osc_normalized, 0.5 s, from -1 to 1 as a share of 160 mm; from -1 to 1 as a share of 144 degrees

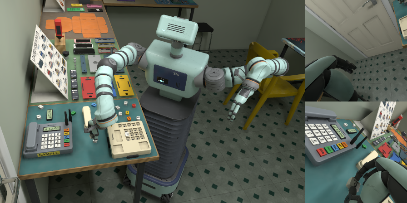R 618 -171 83, 12 0 -99, -62 -78 -7, 6, tips 15 25 90, 16 51 92, 6 37 54. L 378 361 273, 0 0 -100, -98 19 0, 81, tips 13 10 103, 18 -89 104, 3 -90 105. Base. Camera 1299 288 933, -76 -23 -61, -38 92 11

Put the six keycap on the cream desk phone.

[-0.289, 0.189, 0.008, -0.008, -0.017, -0.225, 1.00, 0.000, 0.000, 0.000, 0.000, 0.000, 0.000, 0.000, 0.000, 0.000, 0.000, 0.000, 0.000, 0.000, 0.000, 0.000, -1.00, 0.000, 0.000, 0.000, 0.000, 0.000, 0.000, 0.000, 0.000, 0.000, 0.000, 0.000, 0.000]
